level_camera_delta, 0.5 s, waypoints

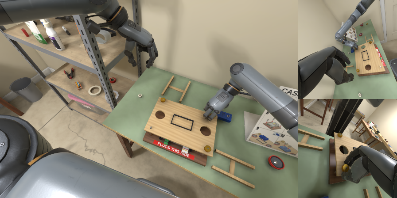R 310 565 325, 0 100 0, -84 0 -55, 29, tips 17 24 123, 26 69 124, 6 70 124, -13 40 67. L -26 296 381, 0 100 0, -100 0 0, 32, tips 17 -22 123, 26 -71 125, 6 -71 125, -13 -40 66. Base. Camera 1493, 0 80 60, 100 0 0

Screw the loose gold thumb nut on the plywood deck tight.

R501500499499491500500t500500500i500500500m500499500r500500500 L500500499500500500499t500501500i500500500m500500500r500500500 B500500500
